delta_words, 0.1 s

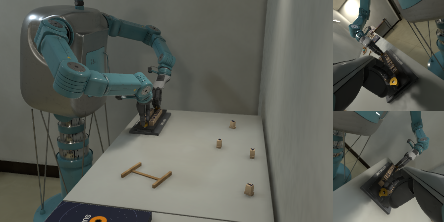R -91 507 1370, 1 100 10, 14 -10 99, 28, tips 16 25 124, 24 68 125, 7 68 125. L -42 507 1593, -2 100 -9, 22 10 97, 27, tips 15 -26 124, 24 -68 126, 6 -68 125. Base. Camera 564, 0 32 95, 100 0 0

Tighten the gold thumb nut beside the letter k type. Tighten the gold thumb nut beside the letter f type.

R up 1 away 1 ccw 18 close 1t501501500i500500500m500500500 L left 2 up 1 near 1 tipnear 1 ccw 17 open 1t500500500i500500500 B500500500
